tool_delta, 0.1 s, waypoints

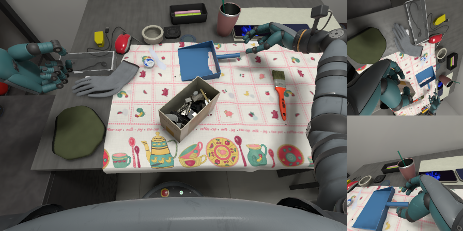R 255 413 479, -80 60 5, 5 0 100, 40, tips 15 20 124, 24 74 125, 6 74 126, -10 40 66, -21 39 59. L -220 276 281, 87 16 46, 24 -96 -12, 11, tips 17 -28 106, 17 -66 108, 6 -43 74, -10 -40 66, -21 -39 60. Camera 507, 0 89 45, 100 0 0

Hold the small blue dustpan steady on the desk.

R498506504500499500500t500500500i500499500m500500500r499500500l501500500 L498497502503503491501t500500500i500500500m500500500r500500500l500500500
